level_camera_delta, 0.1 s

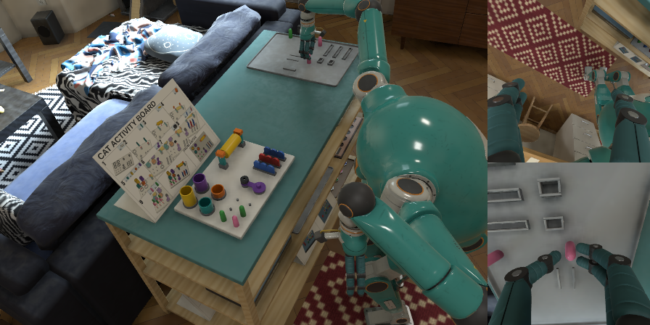R 135 1076 1644, 0 100 -1, -51 -1 -86, 22, tips 0 -20 145, 12 19 146, -12 19 146. L 122 916 517, 0 100 0, 4 0 100, 126, tips 0 75 145, 12 -74 147, -12 -74 147. Base. Camera 1923, -11 72 69, 99 14 0

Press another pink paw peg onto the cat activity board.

R501500500501500500492t500504500i500495500m500497500 L500500500 B500500500
